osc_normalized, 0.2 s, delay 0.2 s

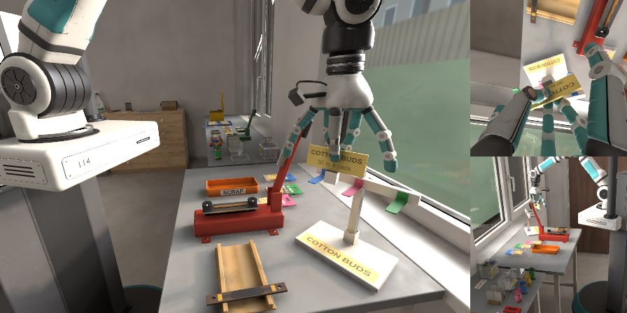R 647 84 249, 4 2 -100, 33 94 3, 1, tips 0 -7 146, 89 -29 145, 7 8 147, -6 6 149, -89 -29 145. Base. Camera 559 -365 386, -24 92 -32, 97 25 -2

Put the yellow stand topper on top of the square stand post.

[0.171, 0.118, 0.061, 0.015, -0.036, -0.130, 1.00, 0.000, 0.000, 0.000, 0.000, 0.000, 0.000, 0.000, 0.000, 0.000, 0.000, 0.000, 0.000, 0.000, 0.000, 0.000, 0.000, 0.000, 0.000]
